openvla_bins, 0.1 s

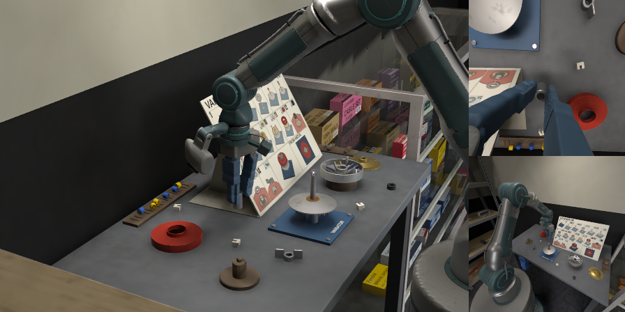R 1 91 1483, 0 92 38, -68 28 -67, 19. Base. Camera 719, -1 -93 -38

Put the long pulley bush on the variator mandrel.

141 116 123 128 128 128 1 128 128 128
